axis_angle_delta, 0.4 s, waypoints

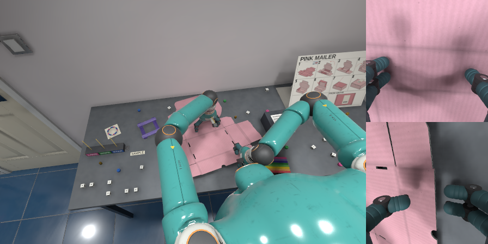R 293 -75 50, 34 -1 -94, -94 1 -34, 39, tips 0 -29 130, 12 28 130, -12 28 131. L 527 -16 18, 0 -1 -100, -2 100 -1, 100, tips 0 60 145, 12 -57 146, -12 -58 147. Base. Camera 54 236 848, 55 -14 -83, -32 -95 -5

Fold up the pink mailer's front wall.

right position: 0.3 -0.3 -2.3; rotation: 0.04 0.80 -0.60 0.4; thumb: 0.0 0.0 -0.1; index: 0.0 0.0 0.0; middle: 0.0 0.0 -0.1
left position: -0.3 0.1 -1.1; rotation: 0.36 0.78 -0.51 0.4; gripper: 9.8; thumb: 0.0 -0.2 0.1; index: 0.0 -0.1 0.0; middle: 0.0 0.1 0.0
base: 0.0 0.0 0.0
